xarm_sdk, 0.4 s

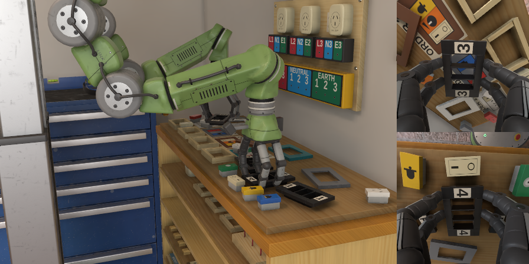R 394 -285 35, 0 0 -100, -7 100 0, 59, tips 18 -38 146, 18 38 146, -18 38 146, -18 -38 146. L 465 176 75, 0 0 -100, -79 61 -1, 59, tips 18 38 146, 18 -38 146, -18 -38 146, -18 38 146. Base. Camera -22 -1155 391, 29 92 -25, 95 -30 -2
right.set_servo_cartesian([393.8, -285.4, 35.3, -179.9, 0.0, -176.0])
right.set_gripper_position(399)
right.move_thumb(18.4, -37.7, 146.1)
right.move_index(18.4, 37.5, 146.2)
right.move_middle(-18.4, 37.6, 146.3)
right.move_ring(-18.4, -37.6, 146.3)
left.set_servo_cartesian([465.2, 176.3, 74.6, -179.7, -0.1, -127.9])
left.set_gripper_position(399)
left.move_thumb(18.4, 37.6, 146.3)
left.move_index(18.4, -37.6, 146.3)
left.move_middle(-18.4, -37.6, 146.3)
left.move_ring(-18.4, 37.6, 146.3)
base.move(0.0, 0.0, 0.0)

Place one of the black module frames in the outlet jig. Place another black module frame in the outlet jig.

right.set_servo_cartesian([393.8, -285.5, 35.5, -179.9, 0.1, -176.0])
right.set_gripper_position(300)
right.move_thumb(18.4, -28.6, 144.8)
right.move_index(18.4, 23.8, 143.8)
right.move_middle(-18.4, 23.8, 143.8)
right.move_ring(-18.4, -23.7, 143.8)
left.set_servo_cartesian([418.8, 126.5, 86.2, -180.1, -0.1, -109.0])
left.set_gripper_position(299)
left.move_thumb(18.4, 28.5, 144.9)
left.move_index(18.4, -23.8, 143.7)
left.move_middle(-18.4, -23.8, 143.7)
left.move_ring(-18.4, 23.5, 143.7)
base.move(0.1, 0.0, 0.0)
